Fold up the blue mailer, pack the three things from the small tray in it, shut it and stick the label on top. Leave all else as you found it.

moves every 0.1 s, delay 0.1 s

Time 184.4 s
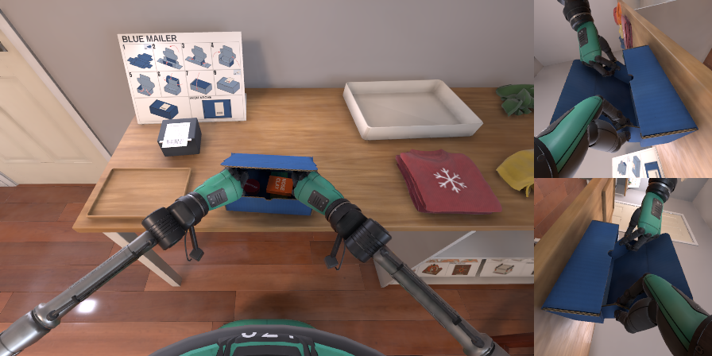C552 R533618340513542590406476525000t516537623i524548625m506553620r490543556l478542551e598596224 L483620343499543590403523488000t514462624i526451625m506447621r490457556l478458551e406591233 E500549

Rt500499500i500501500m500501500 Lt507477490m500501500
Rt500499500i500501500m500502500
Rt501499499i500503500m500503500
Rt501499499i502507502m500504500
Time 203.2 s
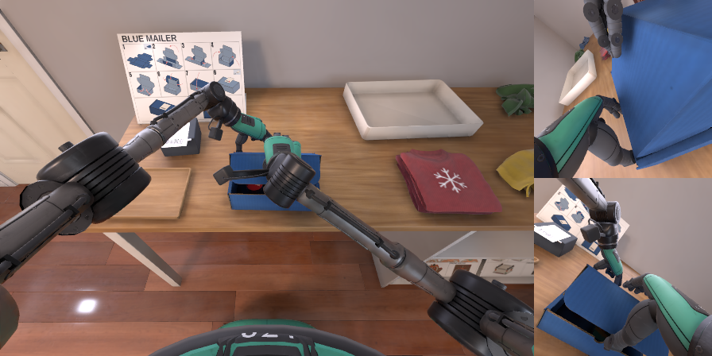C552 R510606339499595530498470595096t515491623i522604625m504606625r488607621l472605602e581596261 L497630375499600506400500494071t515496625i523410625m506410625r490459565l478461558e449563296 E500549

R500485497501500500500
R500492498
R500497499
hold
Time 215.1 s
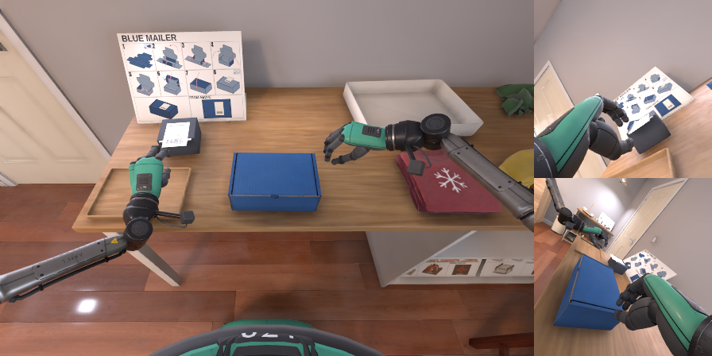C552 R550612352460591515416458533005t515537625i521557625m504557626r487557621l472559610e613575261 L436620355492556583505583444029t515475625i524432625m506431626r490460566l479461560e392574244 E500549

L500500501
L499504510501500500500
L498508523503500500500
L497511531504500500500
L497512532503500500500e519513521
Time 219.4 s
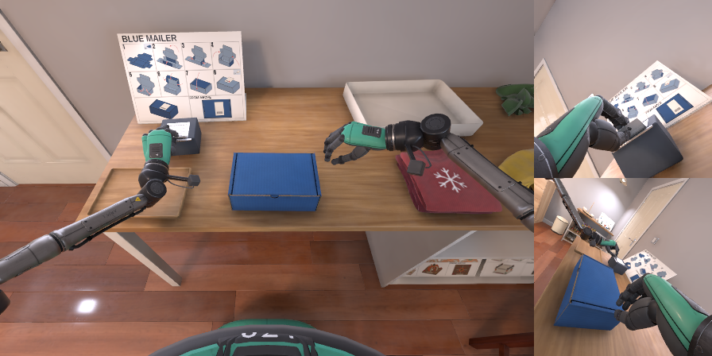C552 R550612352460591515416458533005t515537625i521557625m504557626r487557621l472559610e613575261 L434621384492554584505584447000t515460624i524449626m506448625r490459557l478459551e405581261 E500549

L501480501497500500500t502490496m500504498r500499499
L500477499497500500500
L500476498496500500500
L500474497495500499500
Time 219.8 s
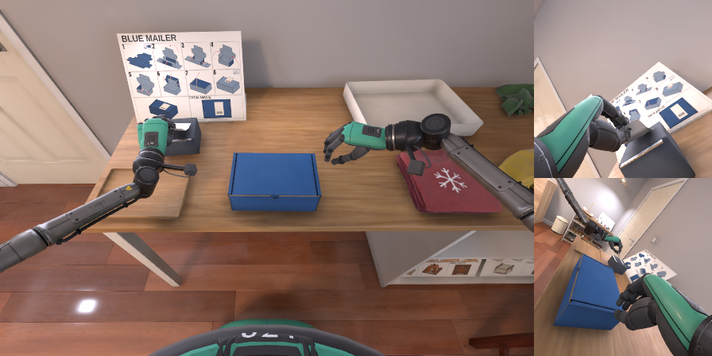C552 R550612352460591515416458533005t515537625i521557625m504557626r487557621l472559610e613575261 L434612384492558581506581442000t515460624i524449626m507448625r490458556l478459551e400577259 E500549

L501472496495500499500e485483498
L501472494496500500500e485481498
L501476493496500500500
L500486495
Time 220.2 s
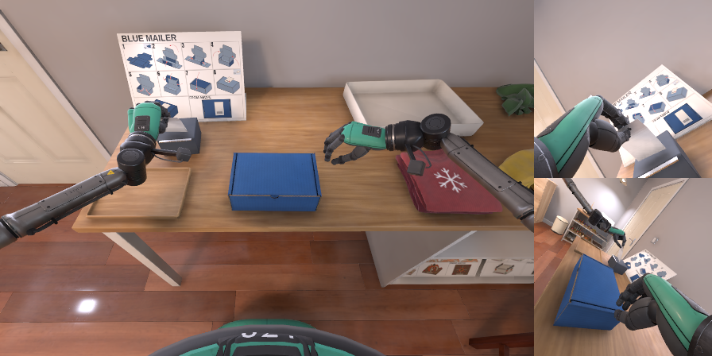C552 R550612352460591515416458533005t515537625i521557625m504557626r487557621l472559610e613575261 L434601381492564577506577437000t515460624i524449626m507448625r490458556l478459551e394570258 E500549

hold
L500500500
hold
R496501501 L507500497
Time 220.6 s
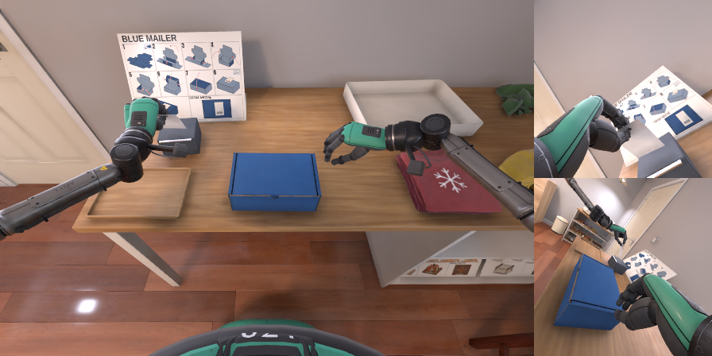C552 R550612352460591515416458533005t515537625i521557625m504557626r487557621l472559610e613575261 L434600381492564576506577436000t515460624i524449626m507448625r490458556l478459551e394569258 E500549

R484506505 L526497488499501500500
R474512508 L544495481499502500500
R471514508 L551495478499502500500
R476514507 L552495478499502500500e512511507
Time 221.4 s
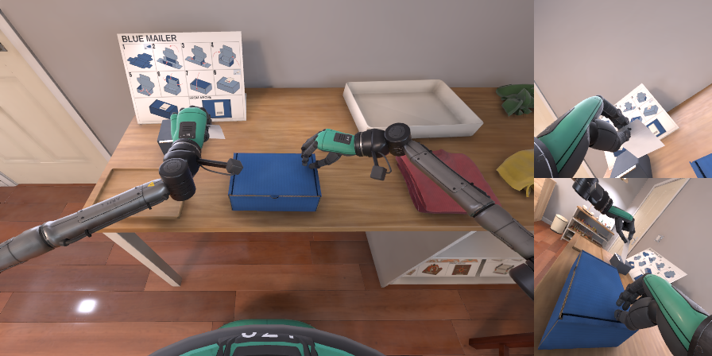C552 R537622356460590515416457533004t515538624i521557625m504557626r487557621l472559610e604580266 L472597365496566575503575434000t515460624i524449626m507448625r490458556l478459551e403578263 E500549

R498508499 L543501484e523516509
Rt500497500 L541502486500501499500
R499505500t500495501 L539502488500502499500
R499505500500499500500t499494501 L538504488
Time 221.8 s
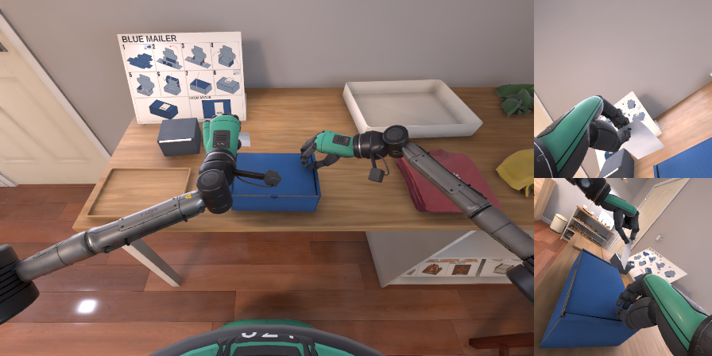C552 R536622356460591515416457533001t516541623i521557625m504557626r487557621l472559610e603581266 L490597358498567575502575433000t515460624i524449626m507448625r490458556l478459551e414585266 E500549

Rt499493502 L538504488e528512508
Rt499492502 L539503488e529510508
Rt499492502 L539503488500501500500e530510506
Rt499491502 L536505489e529509504
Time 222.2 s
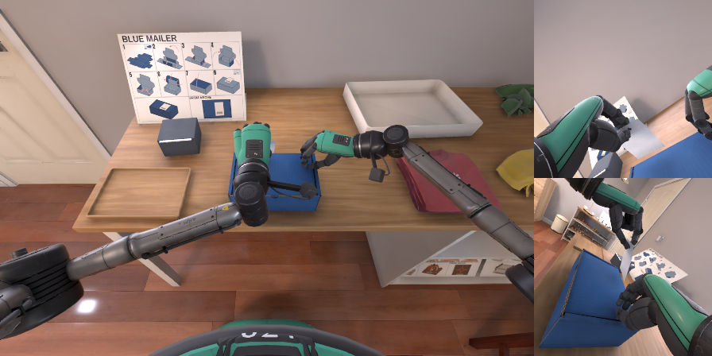C552 R536622356460590515416457532002t516540623i521557625m504557626r487557621l472559610e603581267 L507598353499567575501575433000t515460624i524449626m507448625r490458556l478459551e427590269 E500549

Rt499491502 L529509492
Rt499490502 L520512496
Rt499490503 L510514499
Rt498489503 L503515500499501500500
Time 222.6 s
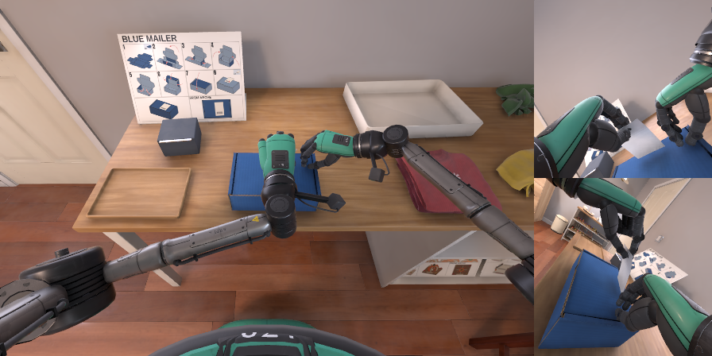C552 R536622356460590515416457532003t515539623i521557625m504557626r487557621l472559610e603581267 L516603350499567575501575433000t515460624i524449626m507448625r490458556l478459551e435593269 E500549

L499515498498501500500
Rt498489503 L499515495498500500500i498505498r500499500
Rt498488503 L499514493498500500500
L500513492
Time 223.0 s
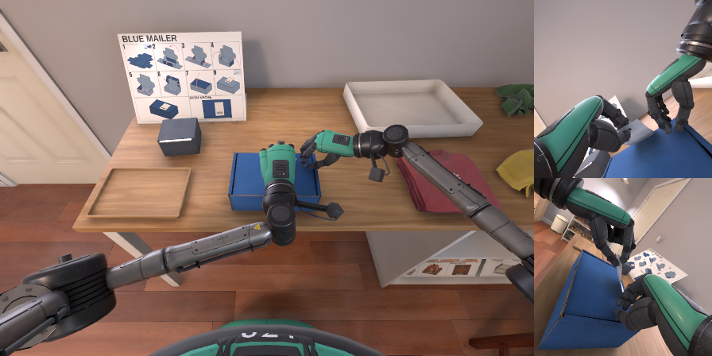C552 R536622357460590515416457532004t515539624i521557625m504557626r487557621l472559610e603581267 L516609348499568573501573432000t515460624i523449626m507448625r490457556l478459551e435594267 E500549

L500513492499500500500i499505498
Rt498487502 L500514493498500500500
L500514493498500500500e499501498
L500514492498500500500
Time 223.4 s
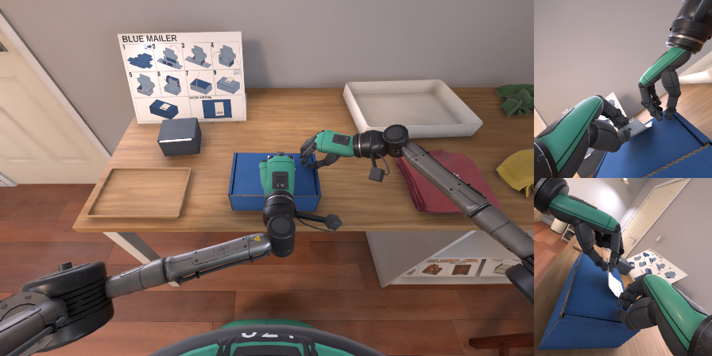C552 R536622357460590516416457532004t515538624i521557625m504557626r487557621l472559610e603581267 L516615345499570571501571430000t515460624i524449625m507448625r490457556l478459551e434595265 E500549

Rt498486503 L500513492
L500512493
L500507497
L500502499
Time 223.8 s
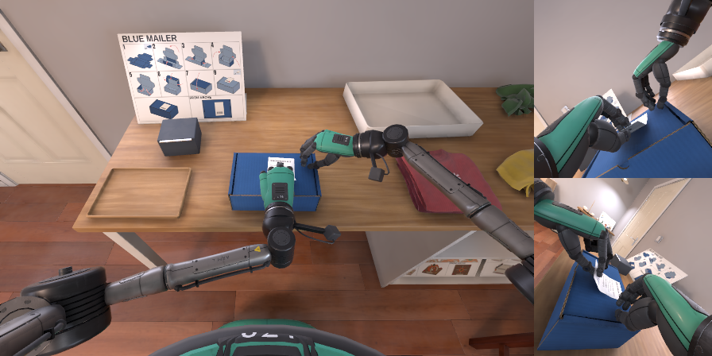C552 R536622357460590516416457532004t515538624i521557625m504557626r487557621l472559610e603581267 L516620342499571571501571430000t515460624i524449626m507448625r490457556l478459551e434596263 E500549

Rt498486503
hold
Rt498485503 Lt501494498i499503499m499503499
Lt500498500i500501500m500501500
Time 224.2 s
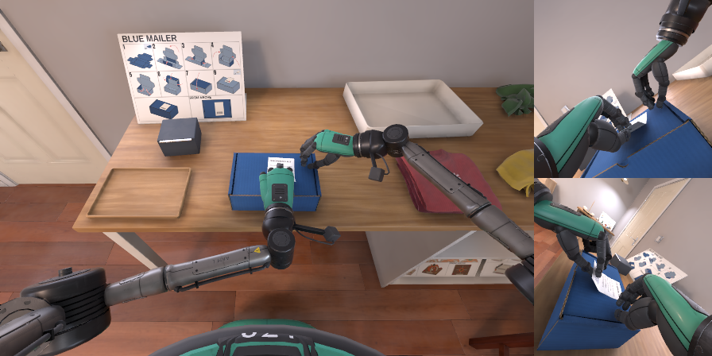C552 R536622357460590516416457532004t515538625i521557625m504557626r487557621l472559610e603581267 L516620342499571571501571429000t515460624i524449626m507448625r490457556l478459551e434596263 E500549

Rt498485502 Lt500501500i500499500m500499500
Lt500501500i500498500m500498500
Rt498484502 Lt500502499i500497500m500497499
Lt500503500i500497500m500497500
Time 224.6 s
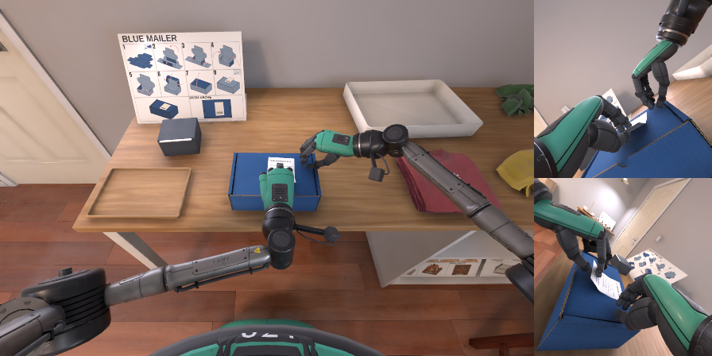C552 R536622357460590516416457532005t515537624i521557625m504557626r487557621l472559610e603581267 L516620341499571571501571429000t515461624i524447626m506446625r490457556l478459551e434596263 E500549

Lt500508500i500490500m500492500r500501502l500501501
Lt500514500i500486500m500489500r500502504l500502505
Lt500515500i500490500m500491500r500501503l500501504
Lt500514500r500501506l500501503
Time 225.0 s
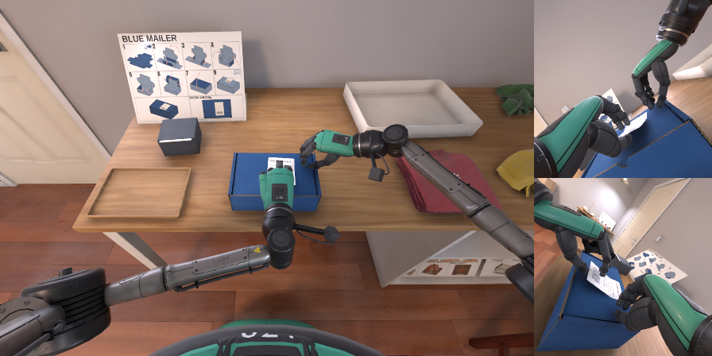C552 R536622357460590516416457532005t515537624i521557625m504557626r487557621l472559610e603581267 L516620342499571571501571429023t515473624i524435626m507436625r490459559l478460554e434596263 E500549

Rt498484503 Lr500501505l501501504
Ll501501504
Lt500504501r500500502l501500504
Lt500503501r500500502
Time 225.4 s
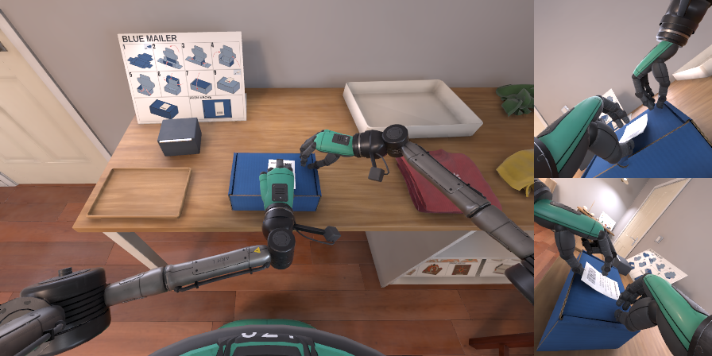C552 R536622357460590516416457532005t515537624i521557625m504557626r487557621l472559610e603581267 L516620342499571571501571429029t515478623i524434626m507434625r490460564l479461558e434596263 E500549

Lt500502501
Lt500501501
Lt500501501
L500501499t500500501
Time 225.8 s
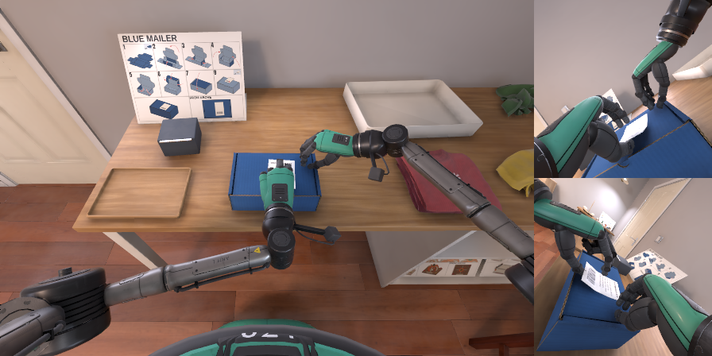C552 R536622357460590516416457532005t515537624i521557625m504557626r487557621l472559610e603581267 L516620341499571571501571429028t515477624i524434626m507434625r490460566l479461560e434596263 E500549

L500500491
Rt498485502 L500498483499502500500t500500501
L498490480495507500500
L495485487490512501500t500499500
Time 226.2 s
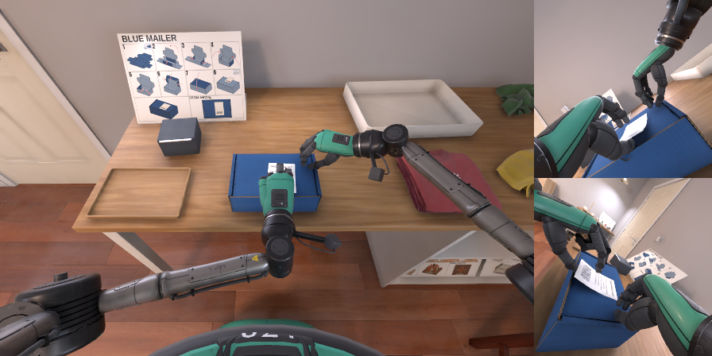C552 R536622357460590515416457532005t516537624i521557625m504557626r487557621l472559610e603581267 L515618335502573568498568427028t515477625i524434626m507434625r490460566l479461560e430596261 E500549

Rt497485503 L493487498486516503500e468482509
L491494509482519504500e467475516
L489506520480519504500t499499500e472472520
L490513524481515504500t499499500
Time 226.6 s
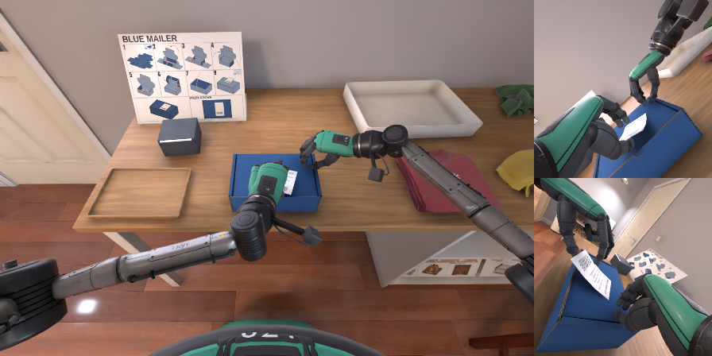C552 R536622357460590516416457532005t515537624i521557625m504557626r487557621l472559610e603581267 L512617337513588546474548416027t515476625i524434626m507434625r490460566l479461560e417587266 E500549

L494509516489508502500
Rt497486503 L498503506t499499499
Lt498499499
hold
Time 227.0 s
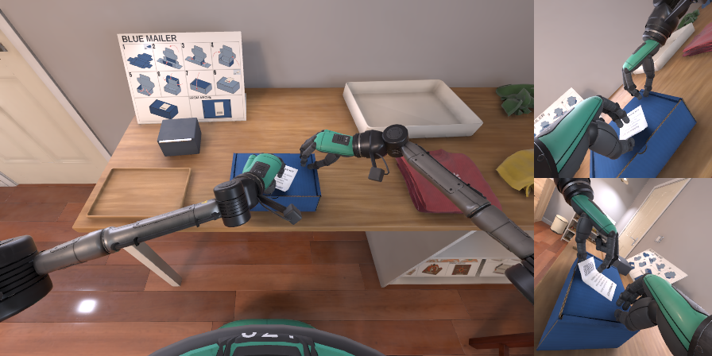C552 R536622357460590516416457532004t515538624i521557625m504557626r487557621l472559610e603581267 L511619340514592537467540414025t516475624i524434626m507434625r490460566l479461560e415583269 E500549

hold
R501507500t497485502
Li500506500m500505500
L500501500
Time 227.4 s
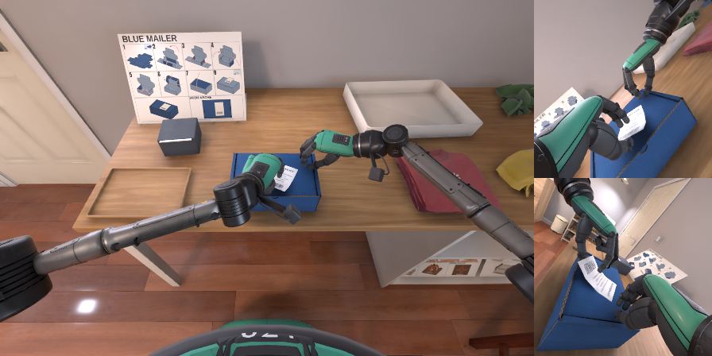C552 R536622357460590515416457532005t515537624i521557625m504557626r487557621l472559610e603581267 L511619340514592537467540414024t514474624i524435626m507435625r490460566l479461560e415583269 E500549

L499501499t500501500i500506499
L499501498i500507499m500505500
L500501498m500505500
L499502498t501500500m500505500
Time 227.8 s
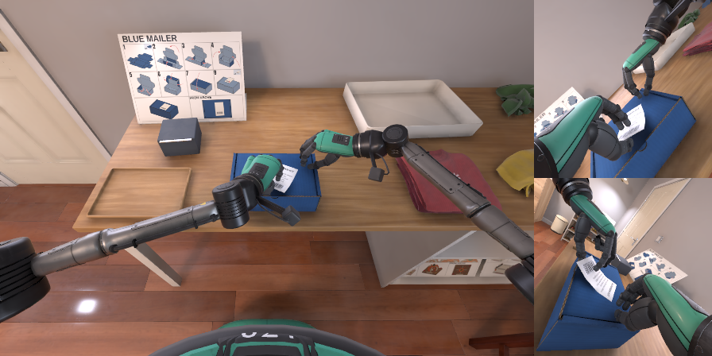C552 R536622357460590515416457532005t515537624i521557625m504557626r487557621l472559610e603581267 L510620339514592537467540414017t514475624i524444625m507442625r490460566l479461560e414584269 E500549

L499502498i499504500m500505500
Rt496485502 L499502498i500504500m500505500
Lm500505500
L500501499t500496500i499500500m500501500
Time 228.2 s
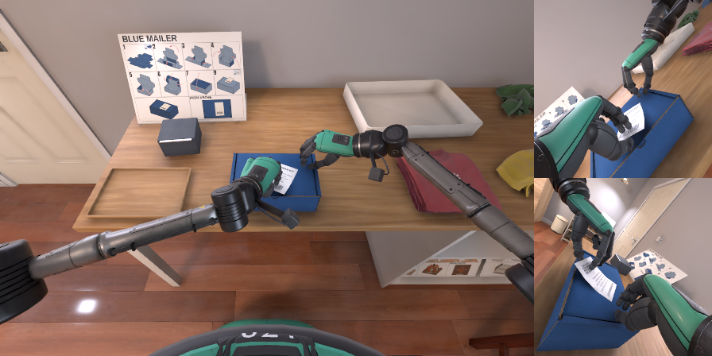C552 R536622357460590515416457532005t515537624i521557625m504557626r487557621l472559610e603581267 L510620338514592537467540414012t515475624i524448625m507448625r490460566l479461560e414584268 E500549

Lt500491498i499502499m499502498r500500498l500500498
Lt500494500i500501500m500501500r499500500l500501500
L501498502501500500500t500495500
Rt497486503 L502493503504501499500t500497501r500500501l500500501
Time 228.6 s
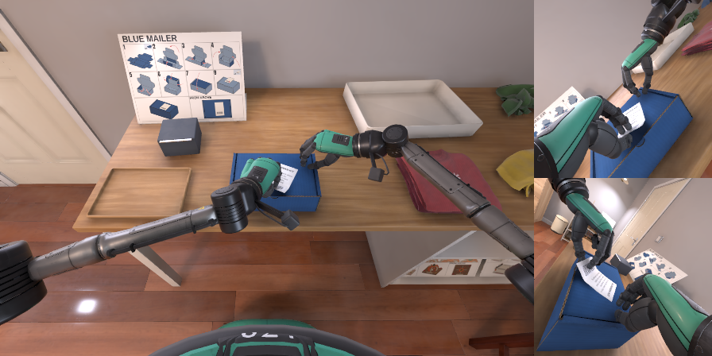C552 R536622357460590515416457532005t515537624i521557625m504557626r487557621l472559610e603581267 L510620338514592538467540415004t515468624i524449625m506449625r490460565l479461559e414584268 E500549

L503489504507501498500t500496500
L503488504508500497500t500496500
L503486505509500496500t500495500
L504483507510500496500
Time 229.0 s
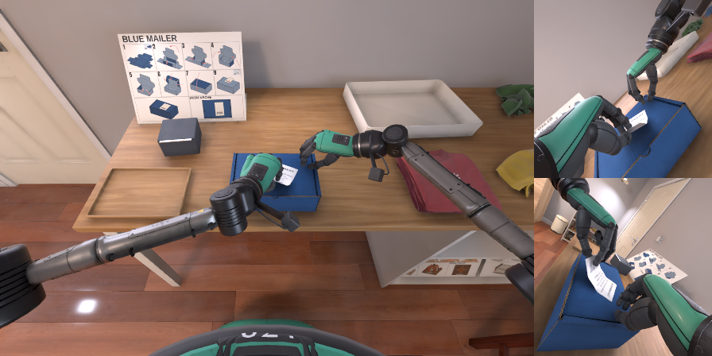C552 R536622357460590515416457532005t515537624i521557625m504557626r487557621l472559610e603581267 L511614340518586548468551420000t515464624i524449625m507449625r490460566l479461560e413585266 E500549

L504482508511499496500t500495500
L505481509512499495500t500498499m500502499e503503499
L505480510512497495500t500494498i499503499m499504498r500500499l500500499
Rt497486502 L506480511511495496500t501491497i498506498m499506497r500500497l501500497
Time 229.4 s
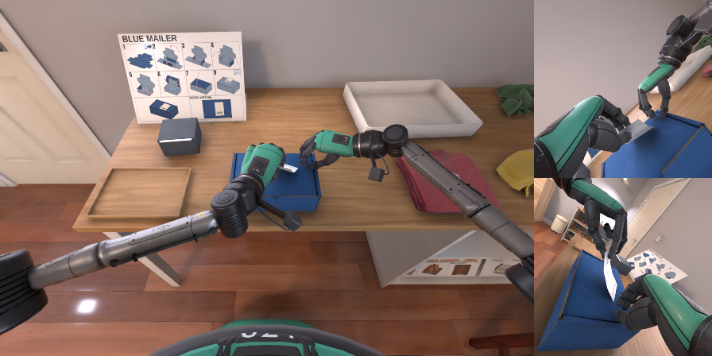C552 R536622357460590515416457532005t515537624i521557625m504557626r487557621l472559610e603581267 L513605344523575562474566430000t515462624i524449625m507449625r490460566l478461559e415586265 E500549

L506483511508492498500t501490497m499506497
L506487510506488499500t501489497r500500497
L505492508504485499500r500500497l501499497
L504496506502483500500
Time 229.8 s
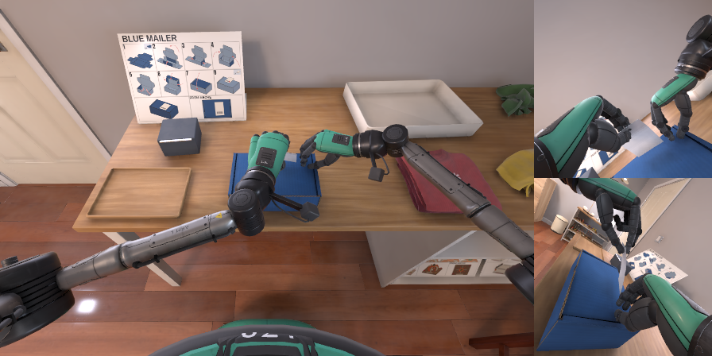C552 R536622356460590515416457532005t515537624i521557625m504557626r487557621l472559610e603581267 L515599348513568572487573433000t515461624i523450625m506450625r490460562l479461556e424591266 E500549

L504497505501483500500r500500497e533509504
L504497505501483500500i499506498r500500497l500500498e533507505
L504498505501487500500l500500498e526505504
L502500502500493500500
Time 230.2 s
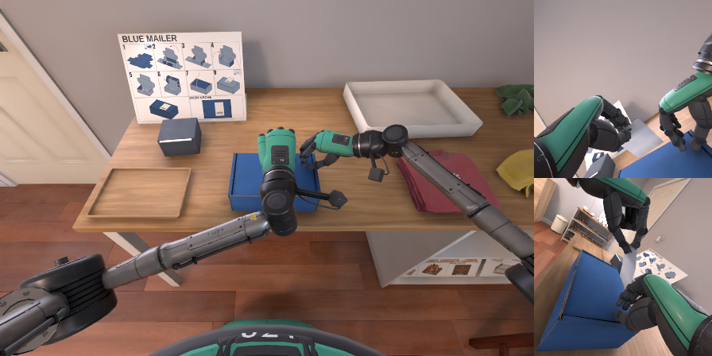C552 R536622356460590515416457532005t515537624i521557625m504557626r487557621l472559610e603581267 L515598350496567574503574433000t515461624i524450625m506450625r490460559l479460553e437594267 E500549

Rt497487503 Lt501490496r500499498l500499498
hold
Rt496487503
Lr499499499l500499499
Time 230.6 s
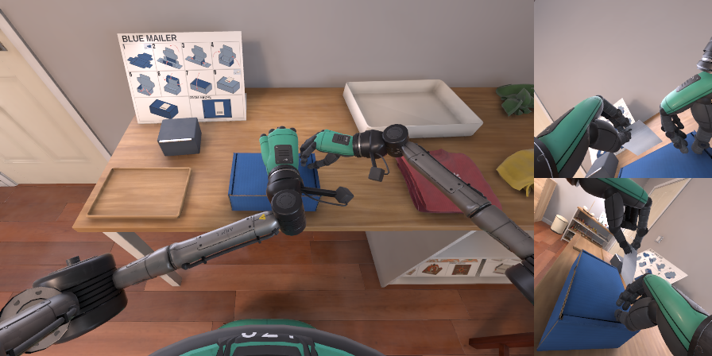C552 R536622357460590515416457532005t515537624i521557625m504557626r487557621l472559610e603581267 L516597350495567574505574433000t515462624i524451625m506450625r490459557l479459551e438595267 E500549

L501501502
hold
L501501502m500505498r500498499
Rt497486502
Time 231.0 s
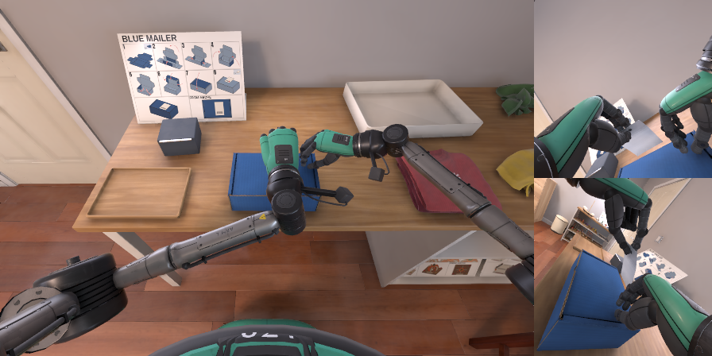C552 R536622356460590515416457532005t515538624i521557625m504557626r487557621l472559610e603581267 L516598350495567574505574433000t515462624i524451625m506450625r490458556l478458551e438595268 E500549

hold
hold
L500507502
L500514504
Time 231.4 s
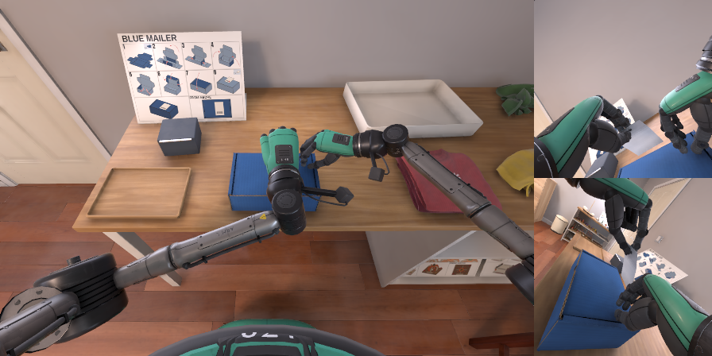C552 R536622356460590515416457532005t515538624i521557625m504557626r487557621l472559610e603581267 L516599350495567574505574433000t515462624i524451625m507451625r490457556l478458551e439595267 E500549

Rt496486502 L500517504
L500517503
L500516499499500500500
L500515495498500500500
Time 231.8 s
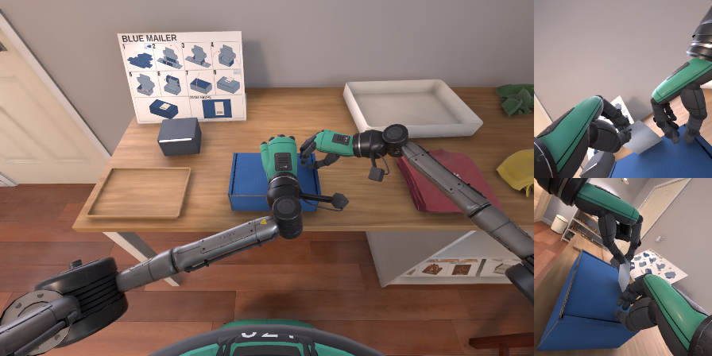C552 R536622356460590515416457532005t515537624i521557625m504557626r487557621l472559610e603581267 L516606351495567574505574433000t515462624i524451625m507451625r490457556l478458551e439596266 E500549

L499515493498500500500
L499515493498500500500
L500514492498500500500
L500514492498500500500e498501497
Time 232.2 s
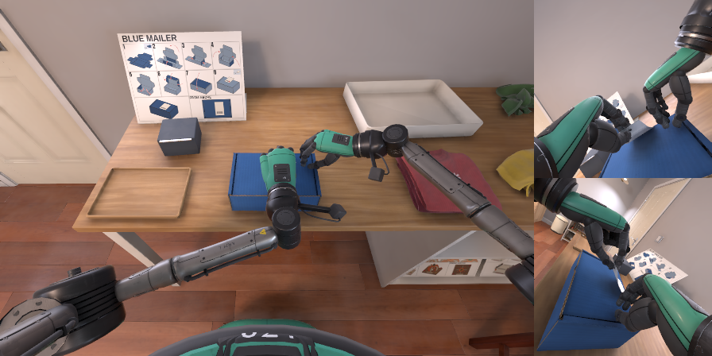C552 R536622356460590515416457532005t515537624i521557625m504557626r487557621l472559610e603581267 L515612347495569572505572431000t515462624i524451625m507451625r490457556l478458551e438597263 E500549

L500514492498500500500
L500514493
Rt497486503 L500515492499500500500
L500513492
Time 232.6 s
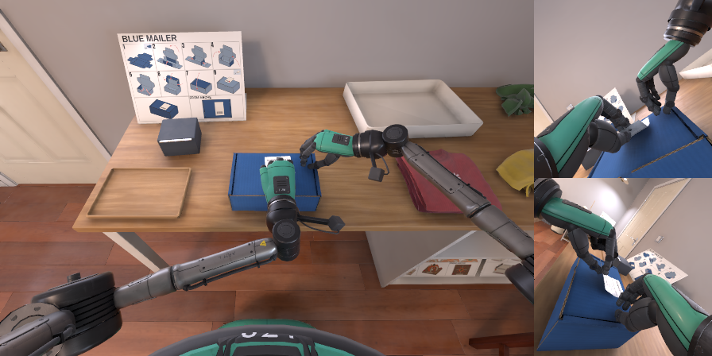C552 R536622356460590515416457532005t515537624i521557625m504557626r487557621l472559610e603581267 L515618343495570571505571430000t515462624i524451625m507451625r490457556l478458551e438598261 E500549

L500509495
hold
hold
hold
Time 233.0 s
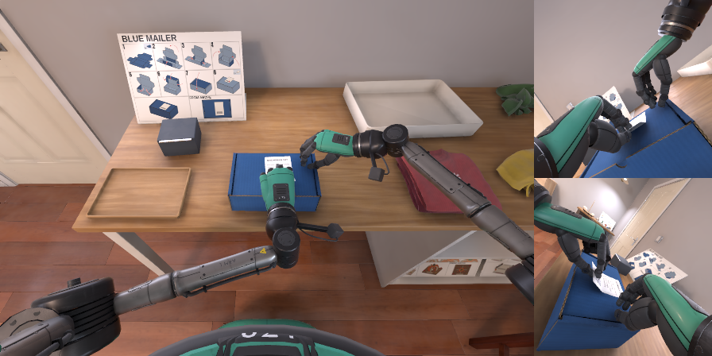C552 R536622356460590515416457532005t516537624i521557625m504557626r487557621l472559610e603581267 L515620342495571571505571430000t516462624i524450625m507450625r490457556l478458551e438598260 E500549

R493497502498498495500t496486502
R484489505497495490500
R471489508496493485500 L500499500
R461493509495492481500t501504499
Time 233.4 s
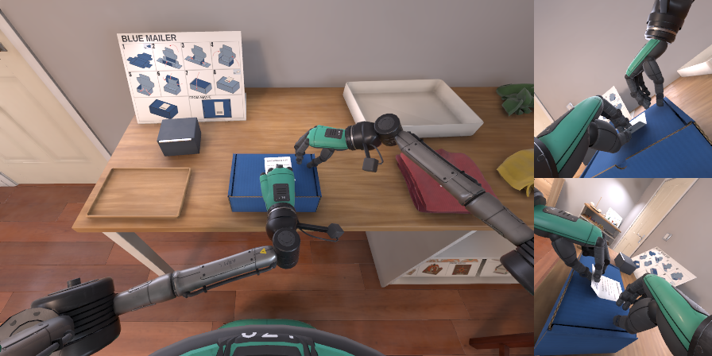C552 R530619358471595509409470528018t512525626i521557625m504557626r487557621l472559610e599577274 L515620342495571571505571429000t515462624i524450625m507451625r490457556l478458551e437598260 E500549

R457497509495491480500t503510498
R461500508496492481500t503511498
R475506504498495488500t502508499
R490510501499498495500
